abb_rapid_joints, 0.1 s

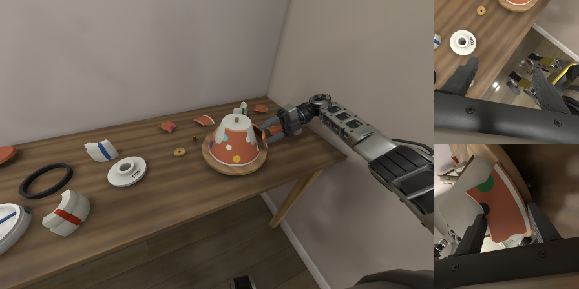R joints 52 44 -41 54 -60 96 9, 505 -260 77, -8 89 -45, -17 -45 -87, 60. L joints 103 66 -32 122 -48 109 22, 255 221 405, 31 -44 -85, -82 -57 0, 79. Torso joints 416. Base. Head -10 44. Camera 121 -14 433, 71 -13 -69, -17 -98 0
T_ROB_R: MoveAbsJ [51.6,44.3,-40.7,54.3,-59.7,95.9,9.0], vmax, fine, tool0;
T_ROB_R: g_MoveTo 60.4;
T_ROB_L: MoveAbsJ [103.1,66.3,-32.2,121.9,-48.5,109.3,22.1], vmax, fine, tool0;
T_ROB_L: g_MoveTo 79.3;
Set_torso [416.2];
Set_base [0.0,0.0,0.0];
Set_head [-10.0,44.0];

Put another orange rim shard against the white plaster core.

T_ROB_R: MoveAbsJ [51.3,44.2,-40.7,54.6,-59.7,95.4,9.0], vmax, fine, tool0;
T_ROB_R: g_MoveTo 56.9;
Set_head [-10.0,43.9];
